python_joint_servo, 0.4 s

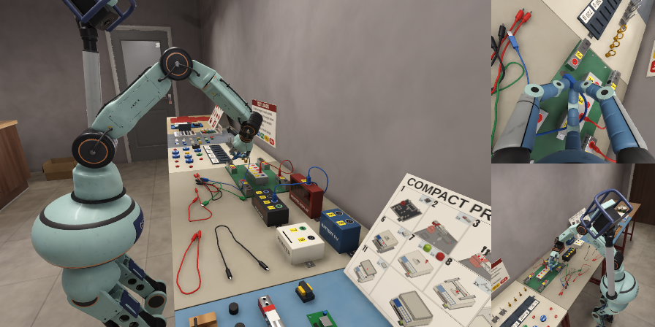R joints -5 35 93 54 60 -43, 513 222 141, -6 71 -71, 98 17 9, 5, tips 0 -15 147, 6 5 146, -8 5 147. Torso joints 287. Base. Camera 236 -915 499, 25 91 -33, 96 -27 -1
arm.servo_j([-0.083, 0.612, 1.619, 0.948, 1.043, -0.743])
arm.gripper.move(0.005)
arm.move_thumb(0.000, -0.015, 0.147)
arm.move_index(0.006, 0.005, 0.146)
arm.move_middle(-0.008, 0.005, 0.147)
torso.move(0.287)
base.move(0.000, 0.000, 0.000)

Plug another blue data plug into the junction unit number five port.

arm.servo_j([-0.054, 0.640, 1.561, 0.942, 1.071, -1.026])
arm.gripper.move(0.000)
arm.move_index(-0.002, 0.004, 0.142)
arm.move_middle(0.000, 0.004, 0.143)
